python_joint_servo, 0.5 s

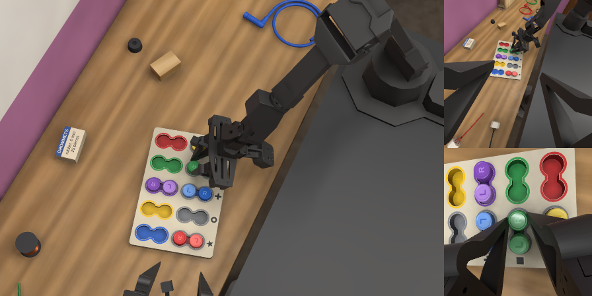R joints 55 28 118 117 -15 87, 360 -131 771, 45 22 -87, 45 -89 0, 27. L joints 48 -23 131 48 29 113, 256 145 1045, 23 -78 -58, -97 -22 -9, 66. Camera 117 366 2234, 13 -35 -93, -90 -43 3
right.servo_j([0.954, 0.490, 2.060, 2.037, -0.268, 1.518])
right.gripper.move(0.027)
left.servo_j([0.834, -0.397, 2.292, 0.842, 0.500, 1.980])
left.gripper.move(0.066)

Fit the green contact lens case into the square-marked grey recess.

right.servo_j([0.954, 0.508, 2.057, 1.983, -0.262, 1.570])
right.gripper.move(0.017)
